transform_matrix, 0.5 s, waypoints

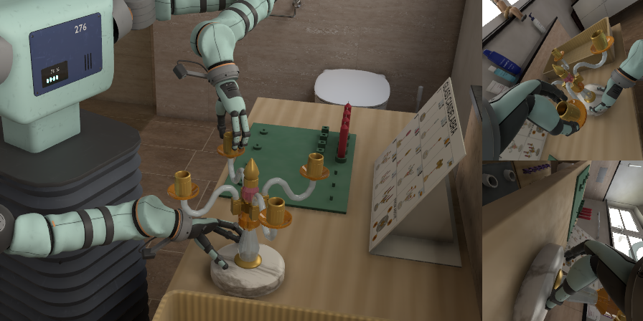R 468 35 37, 80 14 -59, -12 99 8, 79, tips 3 -6 103, 13 87 105, 3 84 106. L 403 120 244, 0 -4 -100, -92 40 -2, 43, tips 13 -11 105, 20 -67 105, 6 -67 106. Base. Camera 1036 -834 818, -47 74 -48, 84 55 2
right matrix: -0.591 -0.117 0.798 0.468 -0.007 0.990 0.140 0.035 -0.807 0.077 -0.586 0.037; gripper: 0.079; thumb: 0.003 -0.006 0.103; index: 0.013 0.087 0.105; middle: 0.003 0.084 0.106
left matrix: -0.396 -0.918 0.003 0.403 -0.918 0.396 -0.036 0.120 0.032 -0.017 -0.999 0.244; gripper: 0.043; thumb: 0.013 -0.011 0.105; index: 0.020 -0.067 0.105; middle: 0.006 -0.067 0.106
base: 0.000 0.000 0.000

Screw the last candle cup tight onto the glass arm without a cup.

right matrix: -0.598 -0.113 0.794 0.470 -0.011 0.991 0.133 0.033 -0.801 0.071 -0.594 0.030; gripper: 0.075; thumb: 0.013 -0.003 0.105; index: 0.018 0.083 0.106
left matrix: 0.414 -0.910 0.020 0.406 -0.910 -0.414 -0.034 0.119 0.039 -0.004 -0.999 0.245; gripper: 0.025; thumb: 0.013 -0.020 0.105; index: 0.020 -0.057 0.105; middle: 0.006 -0.056 0.106
